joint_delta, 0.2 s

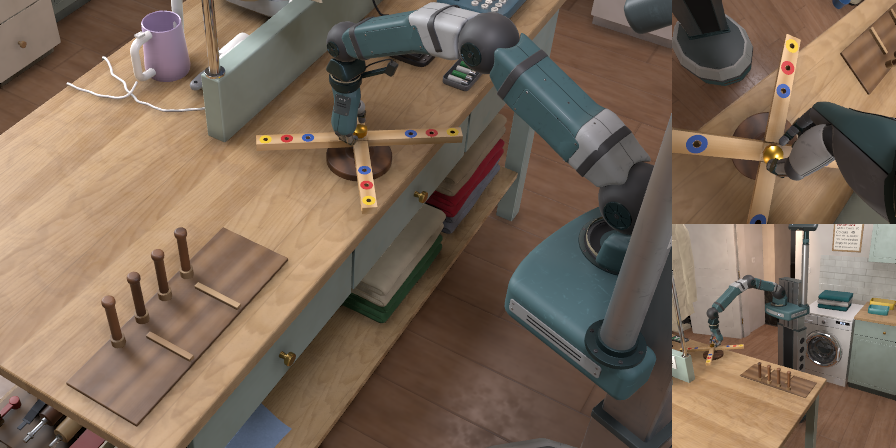R joints -4 60 61 58 -109, 695 12 97, 24 -55 -80, -31 73 -60, 15, tips 15 26 125, 15 68 125, 7 43 74. Torso joints 766. Camera -441 1053 1358, 53 -46 -71, -65 -76 1

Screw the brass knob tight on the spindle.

R506459582462204501t500500500i500500500m500500500
